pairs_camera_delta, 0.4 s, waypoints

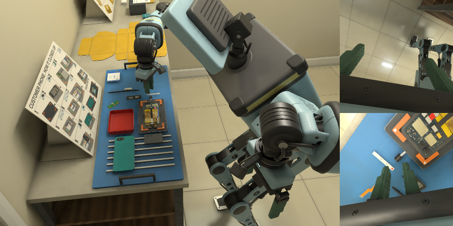R -91 -107 1276, 4 72 69, -44 63 -64, 23. L 210 179 674, 4 74 68, -27 -64 72, 110. Base. Camera 1662, -4 -73 -68

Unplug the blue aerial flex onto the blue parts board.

R: position x=+20 y=+67 z=-74 rotation rx=+1.5 ry=+22.3 rz=+21.4 grip=-10 | L: position x=+0 y=+0 z=+0 rotation rx=+0.0 ry=+0.0 rz=+0.0 | base forward=+0 left=+0 turn_left=+0.0
